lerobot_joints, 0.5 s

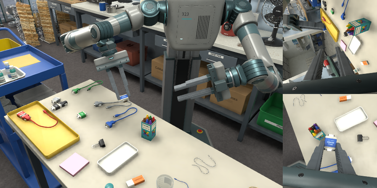R joints 48 68 -32 119 -97 85 33, 574 -369 179, 38 29 -88, 22 -95 -22, 30. L joints 57 9 -41 85 -88 68 -138, 650 -163 232, -5 -94 -35, 15 34 -93, 32. Torso joints 742. Camera 1348 -316 680, -84 2 -54, 3 100 0
{"right_j1.pos": 48.2, "right_j2.pos": 67.7, "right_j3.pos": -31.8, "right_j4.pos": 119.2, "right_j5.pos": -97.4, "right_j6.pos": 84.6, "right_j7.pos": 32.5, "right_grip.pos": 23, "left_j1.pos": 57.0, "left_j2.pos": 8.8, "left_j3.pos": -40.5, "left_j4.pos": 84.9, "left_j5.pos": -88.1, "left_j6.pos": 68.2, "left_j7.pos": -138.0, "left_grip.pos": 25, "t1.pos": 742.1}

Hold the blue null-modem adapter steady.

{"right_j1.pos": 54.5, "right_j2.pos": 52.9, "right_j3.pos": -34.2, "right_j4.pos": 115.3, "right_j5.pos": -98.7, "right_j6.pos": 81.7, "right_j7.pos": 15.7, "right_grip.pos": 1, "left_j1.pos": 57.0, "left_j2.pos": 8.8, "left_j3.pos": -40.5, "left_j4.pos": 85.0, "left_j5.pos": -88.1, "left_j6.pos": 68.2, "left_j7.pos": -138.0, "left_grip.pos": 25, "t1.pos": 742.2}
